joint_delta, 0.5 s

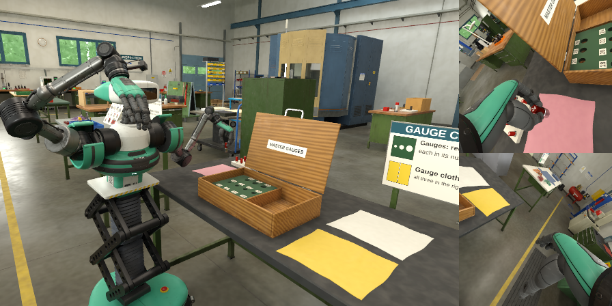R joints 144 52 -88 96 -84 98 -135, 471 -210 441, 0 0 -100, 100 0 0, 96, tips 15 -12 123, 21 106 124, 4 106 125, -13 107 122, -28 104 102. L joints 156 147 -78 130 69 -115 -2, 133 574 201, 0 1 -100, -83 -56 -1, 9, tips 15 -31 124, 24 -54 125, 6 -57 125, -10 -43 56, -22 -42 51. Torso joints 224. Base. Camera 1242 -667 573, -64 73 -25, 75 66 3

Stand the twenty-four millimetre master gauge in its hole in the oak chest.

R499501500501500499501500 L347442461592635627662491t501484495i498507497m500508496r500501500l501500501 T501 B500500500
